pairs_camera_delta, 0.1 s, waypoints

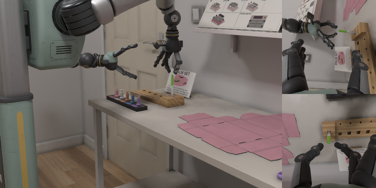R 143 -111 1677, 2 97 23, -55 -18 82, 29, tips 0 -24 145, 23 102 129, 0 22 147, -23 102 129. L -36 -155 1740, 98 4 -21, 0 98 21, 126, tips 0 75 145, 23 -74 146, 0 -73 147, -23 -75 146. Base. Camera 448, -1 -97 -23

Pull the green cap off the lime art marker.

R: position x=+0 y=+24 z=+6 grip=+1 thumb thumb_x=+0 thumb_y=+0 thumb_z=+0 index index_x=+0 index_y=+1 index_z=-1 middle middle_x=+0 middle_y=+1 middle_z=+0 ring ring_x=+0 ring_y=+1 ring_z=-1 | L: position x=+0 y=+0 z=+0 thumb thumb_x=+0 thumb_y=+0 thumb_z=+0 index index_x=+0 index_y=+0 index_z=+0 middle middle_x=+0 middle_y=+0 middle_z=+0 ring ring_x=+0 ring_y=+0 ring_z=+0 | base forward=+0 left=+0 turn_left=+0.0
